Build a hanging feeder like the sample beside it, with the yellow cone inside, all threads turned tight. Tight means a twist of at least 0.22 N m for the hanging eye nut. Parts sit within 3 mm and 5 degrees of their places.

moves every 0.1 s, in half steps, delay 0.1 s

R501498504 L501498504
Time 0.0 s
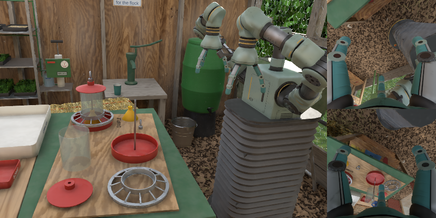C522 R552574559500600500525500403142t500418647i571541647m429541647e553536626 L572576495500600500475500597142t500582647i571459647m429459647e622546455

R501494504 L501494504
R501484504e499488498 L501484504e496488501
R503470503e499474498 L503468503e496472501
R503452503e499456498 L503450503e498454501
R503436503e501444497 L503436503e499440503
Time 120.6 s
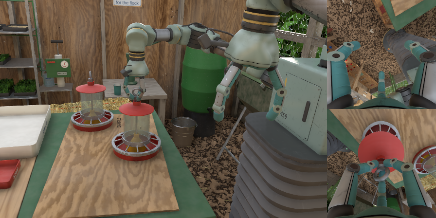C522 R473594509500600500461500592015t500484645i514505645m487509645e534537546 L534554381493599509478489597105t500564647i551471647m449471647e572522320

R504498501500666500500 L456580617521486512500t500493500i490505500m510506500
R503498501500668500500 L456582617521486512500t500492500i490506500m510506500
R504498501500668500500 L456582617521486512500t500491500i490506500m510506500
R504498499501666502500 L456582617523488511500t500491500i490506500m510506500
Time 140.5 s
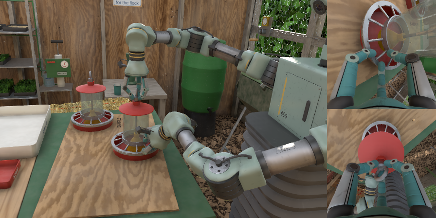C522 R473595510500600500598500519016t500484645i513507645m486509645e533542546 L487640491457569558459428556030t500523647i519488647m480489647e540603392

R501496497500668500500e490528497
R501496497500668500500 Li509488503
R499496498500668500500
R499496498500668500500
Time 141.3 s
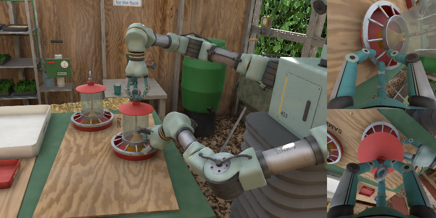C522 R473595509501600500502500400016t500484645i512508645m486508645e531550546 L487640491457569558459428556030t500523647i520488646m480489647e540603392

R500496500500668500500
R500496500501668502500 Li509488503
R500496500500668500500
R503496501500668500500
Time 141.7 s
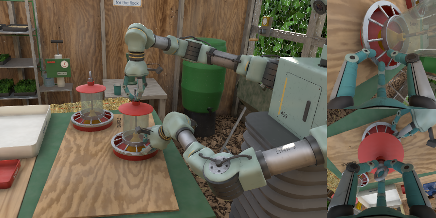C522 R473595509500600500425500434016t500484645i512508645m486508645e531553546 L487640491457569558459428556030t500523647i520488646m480489647e540603393

R503496501500668500500
R503496501500646500500e487530487
R503496501502602499500 Li510489503
Lm487480503
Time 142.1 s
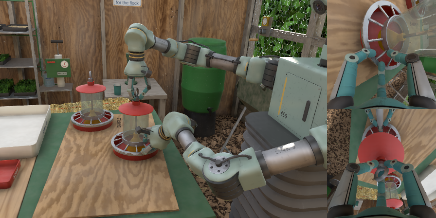C522 R473595509500600500400500506016t500484645i512508645m486508645e530558545 L487640491457569558459428556030t500523647i520488646m480489647e540603393

Ri487494492
Li509489503
hold
hold
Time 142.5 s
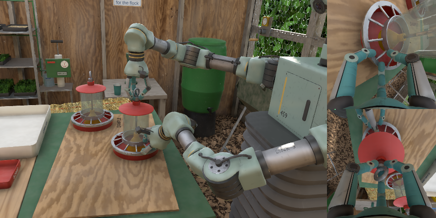C522 R473595509500600500401500517016t500483645i512508645m485508645e529558545 L487640491457569558459428556030t500523647i520488646m480489646e540603393

Li509489504
Ri488493493m513489492
Lm487480505
hold
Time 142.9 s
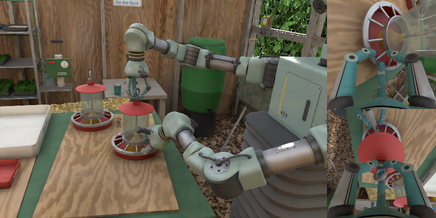C522 R473595510500600500401500516016t500483645i512508645m485508645e530558545 L487640491457569558459428556030t500523647i520488646m480488646e540603393

hold
hold
R504494499498498501500t500508496i491495495m510492494
R504494501498488501500t500503499i497498499m504497499
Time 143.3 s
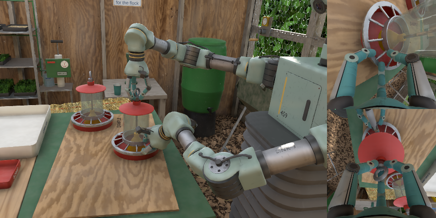C522 R473595510500600500401500516016t500483645i512508645m485508645e530558545 L487640491457569558459428556030t500523647i520488646m480488646e540603393

R504494501498450501500t500499500i501500500m499500500 Li508489504
R504494501500406500500t500498500i502501500m498501500
R502496499500370500500t500497499i502501499m498501499
R502498499500350500500t500497499i502501499m498502499
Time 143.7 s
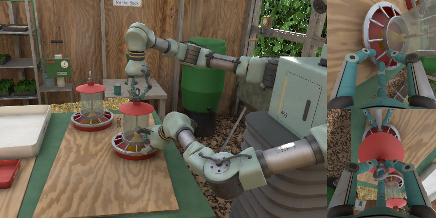C522 R474594510500600500402500480022t500481645i514510645m482509646e530556546 L487640491457569558459428556030t500523647i520488647m480488647e540603393

R500500500500344500500t500498500
R500500500500340500500m499501500 Lm488480505
R500498500500340500500t500499501i504501501m499501501
R499498498500340500500t500498501i504502501m498501501 Lm488479504
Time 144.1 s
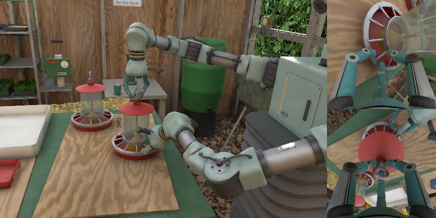C522 R474594510500600500448500415026t500478645i516510645m481510646e531552547 L487640491457569558459428556030t500523647i520489647m480489647e540603393

R499498498500340500500i504502502m498502501
R501498497500340500500 Lm488479504
R502498499500340500500
R502498499500340500500i501500500
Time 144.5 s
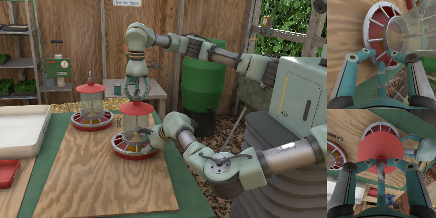C522 R474594510501600500528500404031t500477646i520512647m479512646e532548547 L487640491457569558459428556030t500523647i520489647m480489647e540603393

R502498499500340500500t500499500 Li507489503
R500498500500340500500
R501498497500340500500
R501498497500340500500
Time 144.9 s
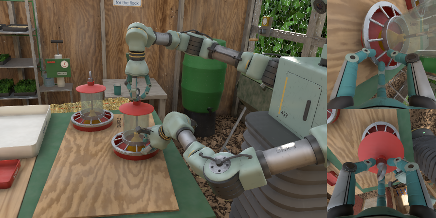C522 R474594510500600501590500456032t500476646i521512647m479512646e533544547 L487640491457569558459428556030t500523647i520488647m480489647e540603393

R501498497500340500500
R500498500498340501500 Lm488479503
R500498500498340501500
R502498499498340501500
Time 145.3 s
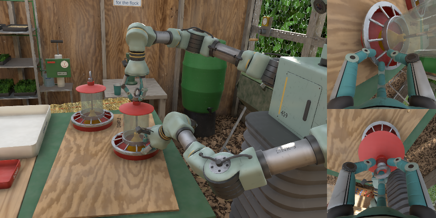C522 R474594510500600500593500537032t500476646i521512647m479512646e533541547 L487640491457569558459428556030t500523647i520489647m480489647e540603393

R502498499500340500500
R502498499500340500500 Li507489503
R501498497500340500500
R500498500500340500500
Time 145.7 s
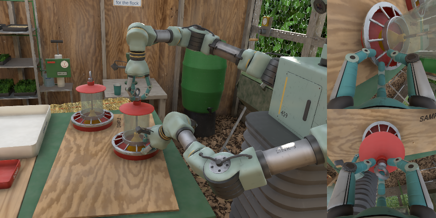C522 R474594510500600500536500593032t500476646i521512647m479512646e534539546 L487640491457569558459428556030t500523647i520489647m480488647e540603393

R500498500500340500500
R500498500500340500500
R502498499500340500500 Li506489502
R502498499500340500500
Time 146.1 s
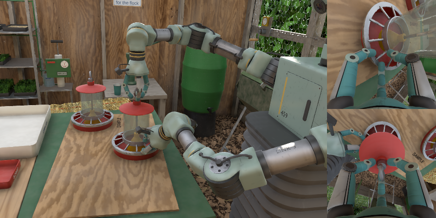C522 R473594510500600500455500589032t500476646i521512647m479512646e534537546 L487640491457569558459428556030t500523647i520489647m480488646e540603393

R501500497500340500500
R499498498500348500500
R501498497500386500500 Li506489503
R500498500500432500500
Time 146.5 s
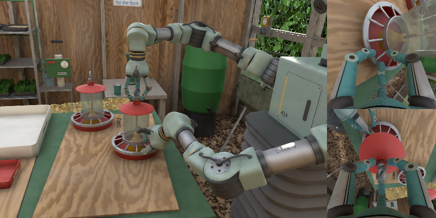C522 R474594510500600500405500531032t500476646i521512647m479512646e535535545 L487640491457569558459428556030t500523647i520488646m480488646e540603393

hold
hold
Lm489479504
hold
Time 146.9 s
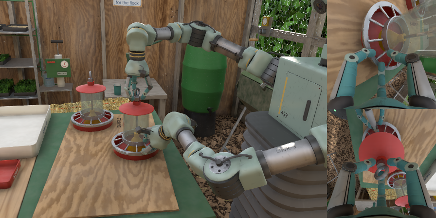C522 R473594510500600500402500519032t500476646i521512647m479512646e535535545 L487640491457569558459428556030t500523647i520488646m480488646e540603393

Rt500503500i497498500m503498500
Rt500504500i496497500m504498500 Li505489503
R501498497500502500500m504498500
R501498497500506500500t500504500i496498500m504498500
R501498497500510500500t500504500i496498500m504498500
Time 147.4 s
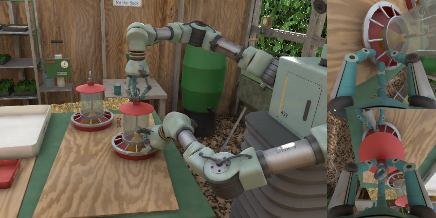C522 R473594510500600500402500519024t500480646i517510647m483510647e535535545 L487640491457569558459428556030t500523647i520488646m480488646e540603393

R502498499500524500500t500500501i499499499m501499499
R502498499500542500500t500503498i495497497m505497497
R502500499500580500500t500506497i492496495m509494495
R501498497500616500500i492496496
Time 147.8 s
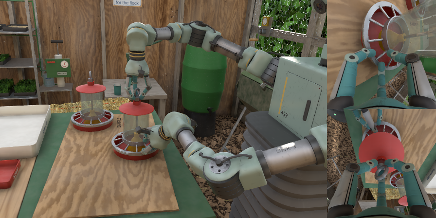C522 R473594510500600500405500532019t500482646i515508646m485509646e535535546 L487640491457569558459428556030t500523647i520488646m480488646e540603393

R501498497500644500500i491496496m509493496
R501498497500658500500t500506497i490496495m509493495 Lm490479504
R501498497500664500500
R501498497500668500500t500507497i488495495m511492494
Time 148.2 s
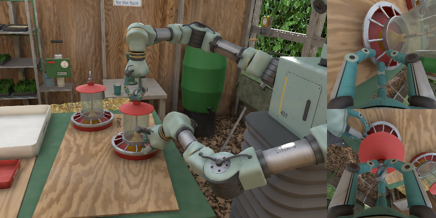C522 R473594510500600500449500586017t500483645i514507645m486510646e534537546 L487640491457569558459428556030t500523647i520488646m480488646e540603393

R501498497500668500500t500508496i487495493m512490492e494524500
R502498499500668500500t500509496i485494493m514489492 Li505490504
R501498497500668500500i485494492
R501496497500668500500m513489492
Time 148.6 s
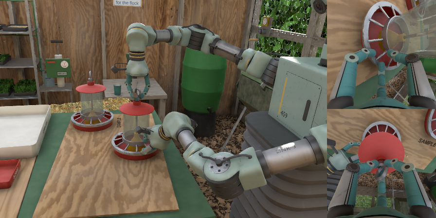C522 R474595510500600500533500594016t500484645i514507645m487509645e534540546 L487640491457569558459428556030t500523647i520488647m479488647e540603392

R501496497500668500500
R501496497500666500500 Lm491479504
R501496497500666500500 Li505489503
R501496497500666500500
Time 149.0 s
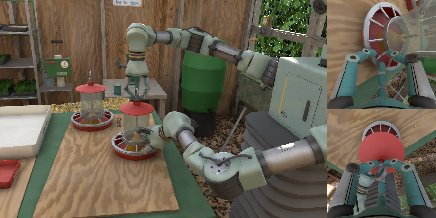C522 R474595510500600500593500536017t500483645i514507645m486509646e533543547 L487640491456569558459428556030t500523647i520489647m479488647e540603392

R501498497500668500500
R499498498502668499500 Li505489502
R499498498502668499500
R499496498502666499500t500507497i487497494m510490494
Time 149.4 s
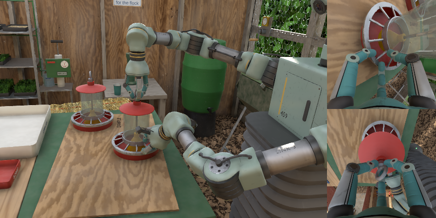C522 R474595510500600500588500452017t500483645i514507645m486509646e533545547 L487640491456569558459428556030t500523647i520488647m479488647e540603392

R499498498500666500500t500506498i488498495m509491495 Lm491479504
R499498498500666500500t500507497i486497494m510490494
R499498498500668500500t500509495i485495492m512490492 Li505490502
R500498500502668499500t500510495m513490492 Lm491479504
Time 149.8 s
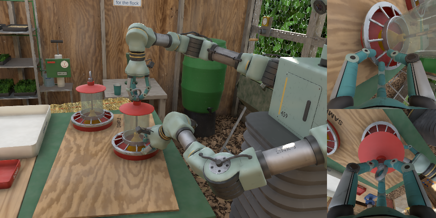C522 R474595510500600500521500402017t500483646i514507645m486508646e532549547 L487640491457569558459428556030t500523647i520488647m480489647e540603393

R500498500502668499500
R500496500502668499500
R500498500500668500500t500508496i487496493m512490492e491532493
R500496500500668500500t500507497i488497495m510491494 Lm491479504
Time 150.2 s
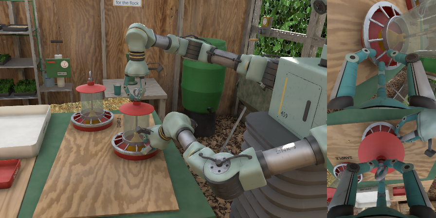C522 R474595510500600500439500421017t500483645i513507645m486508646e531552546 L487640491457569558459428556030t500523647i520489647m480489647e540603393

R500498500500666500500t500506497i489497495m509492494 Lm491479503
R502498499500658500500i490498496m509492495
R502498499500618500500t500506498i490497495
R502498499500572500500 Li504489502
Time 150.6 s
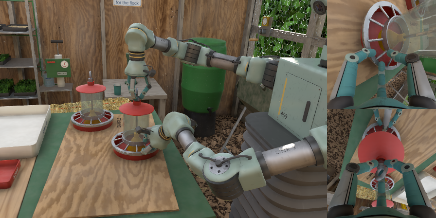C522 R473595510500600500400500494017t500483646i514507645m486508646e530557546 L487640491457569558459428556030t500523647i520489647m480489647e540603393

hold
Rt500506497
hold
hold
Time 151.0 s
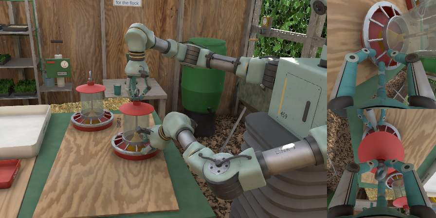C522 R473595510500600500401500516017t500483646i514507645m485508646e530558546 L487640491457569558459428556030t500523647i520488647m480489647e540603393

R502498499500498500500t500504498i492498497m507494496
R502496499502488499500t500501500i497499499m502498499
R502496499502450499500t500499500i501500500m499500500
R502498499500406500500t500498500i502501500m498501500
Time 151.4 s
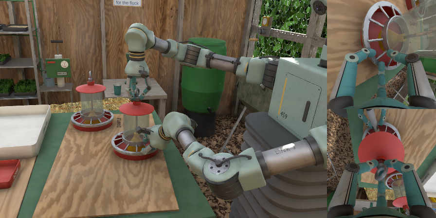C522 R473595510500600500400500510019t500482646i514508646m484509646e530557545 L487640491457569558459428556030t500523647i520488647m480489647e540603393

R504498499500370500500t500497500i503502500m498502500
R502498499500352500500t500496500i503502500m497502500
R502498499500346500500t500495500i506504500m495503500 Li503490502
R502498499500342500500t500496500
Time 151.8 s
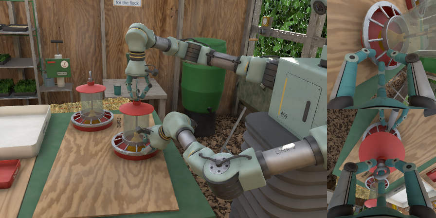C522 R474595510500600500418500443028t500477646i518510646m481511646e531553546 L487640491457569558459428556030t500523647i520488647m480489647e540603393

R502498499500342500500
R502498499500342500500t500498501i502501501e505484502
R502498499500342500500m499501501
R500498500500342500500 Lm492478503
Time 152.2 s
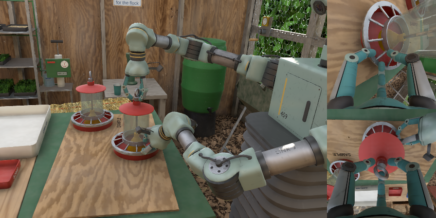C522 R474595510500600500485500401035t500474647i522513647m478512646e532550547 L487640491457569558459428556030t500523647i520488647m480489647e540603393

R500498500500340500500
R500498500500340500500
R502498499500340500500
R500498500500342500500 Li502490502
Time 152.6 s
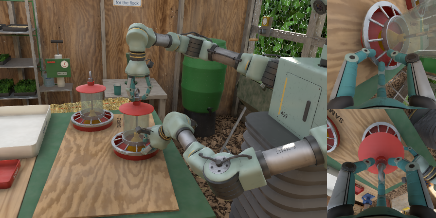C522 R474594510500600500563500422036t500474647i522513647m478513647e533547547 L487640491457569558459428556030t500523647i520488647m480489647e540603393

R500498500500342500500
R499498498500342500500
R499498498500340500500
R499498498500340500500
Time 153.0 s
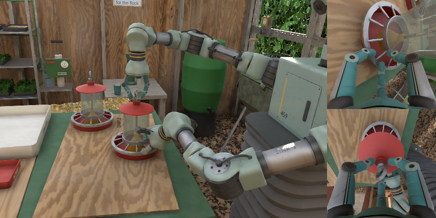C522 R473594510500600500600500494036t500474647i522513647m478513647e533544547 L487640491457569558459428556030t500523647i520488647m480489647e540603393

R501498497500342500500
R499496498500350500500
R499488496500388500500
R495478493500432500500
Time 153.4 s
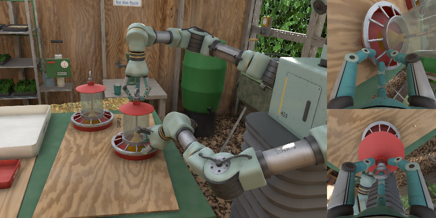C522 R473594510500600500576500566036t500474647i522513647m478513647e533541546 L487640491457569558459428556030t500523647i520488647m480489647e540603393

R494468489
R494466489
R497472491
Li501490502
